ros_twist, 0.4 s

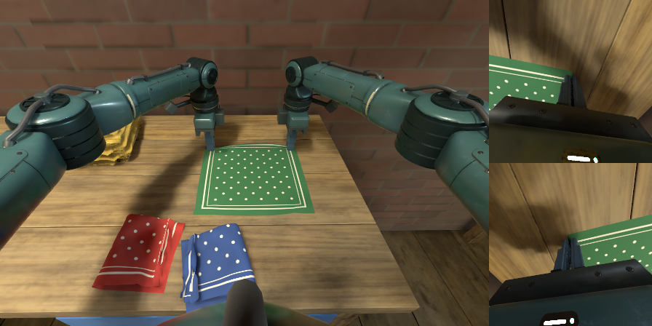R 627 -133 833, -1 0 -100, -100 -1 1, 4. L 623 99 833, 1 0 -100, 100 0 1, 2. Base. Head 0 42. Camera 112 0 1224, 74 0 -67, 0 -100 0

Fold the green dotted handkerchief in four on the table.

right_twist: {linear: {x: -0.008, y: -0.002, z: 0.000}, angular: {x: 0.00, y: -0.01, z: 0.00}}
right_gripper: {position: 0.000}
left_twist: {linear: {x: -0.008, y: 0.000, z: -0.002}, angular: {x: 0.00, y: 0.00, z: 0.00}}
left_gripper: {position: 0.000}
cmd_vel: {linear: {x: 0.000, y: 0.000}, angular: {z: 0.000}}
head: {pan: 0.00, tilt: 0.00}
